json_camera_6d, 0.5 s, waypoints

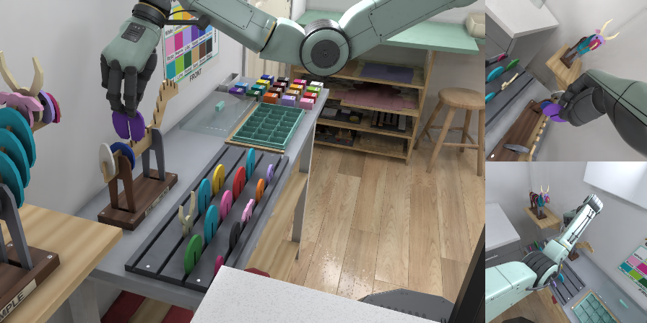R -224 -110 892, -23 83 50, -32 42 -85, 1, tips 19 45 148, 31 65 150, 8 65 150, -14 52 67. Base. Camera 580, 3 -87 -50
{"arm": {"position": [-0.224, -0.110, 0.892], "rotation": [0.918, 0.358, -0.169, -0.322, 0.424, -0.847], "gripper": 0.001, "thumb": [0.019, 0.045, 0.148], "index": [0.031, 0.065, 0.150], "middle": [0.008, 0.065, 0.150], "ring": [-0.014, 0.052, 0.067]}, "base": [0.000, 0.000, 0.000]}

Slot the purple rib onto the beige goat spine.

{"arm": {"position": [-0.224, -0.098, 0.897], "rotation": [0.914, 0.371, -0.166, -0.322, 0.413, -0.852], "gripper": 0.000, "thumb": [0.021, 0.055, 0.145], "index": [0.030, 0.060, 0.148], "middle": [0.007, 0.060, 0.148], "ring": [-0.014, 0.052, 0.067]}, "base": [0.000, 0.000, 0.000]}
